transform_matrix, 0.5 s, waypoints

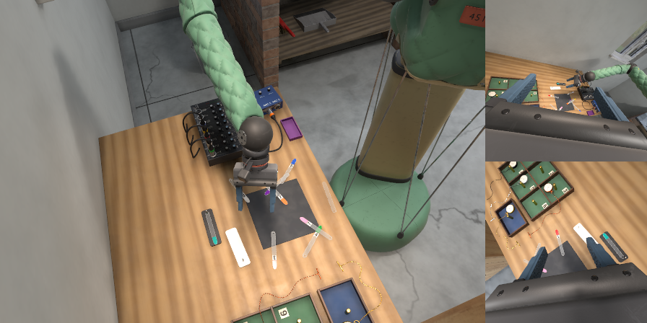R 616 -484 1029, 53 11 -84, 17 -98 -2, 75. L 738 -24 1432, 7 -94 -32, -94 -17 29, 110. Camera 1013 -342 1896, -51 -21 -83, -27 96 -8
right matrix: 0.827 0.174 0.535 0.616 0.133 -0.984 0.114 -0.484 0.546 -0.023 -0.837 1.029; gripper: 0.075
left matrix: 0.326 -0.943 0.074 0.738 -0.281 -0.171 -0.944 -0.024 0.903 0.287 -0.321 1.432; gripper: 0.110

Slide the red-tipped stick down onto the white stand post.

right matrix: 0.858 0.260 0.442 0.589 0.233 -0.966 0.117 -0.448 0.458 0.003 -0.889 0.906; gripper: 0.060
left matrix: 0.324 -0.943 0.074 0.738 -0.280 -0.171 -0.945 -0.024 0.903 0.286 -0.320 1.432
